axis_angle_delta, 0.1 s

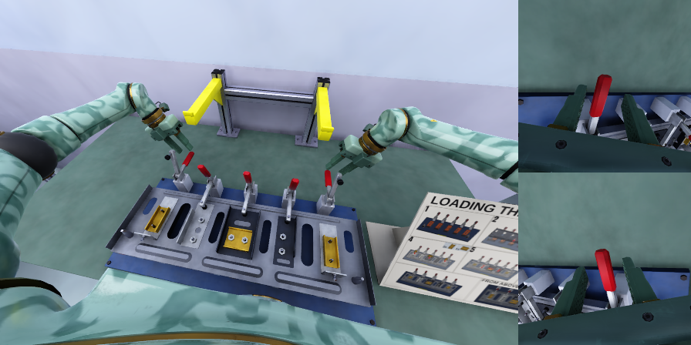R 544 -179 133, 0 40 -92, 1 -92 -40, 46. L 546 371 134, -1 -42 -91, 1 -91 42, 46. Base. Head 10 52. Camera 133 13 587, 61 11 -79, 17 -98 0

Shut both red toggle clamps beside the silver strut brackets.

right position: 0.0 0.0 0.1; rotation: -0.63 -0.57 -0.54 0.2
left position: -0.1 0.1 0.0; rotation: 0.04 -0.89 -0.46 0.5
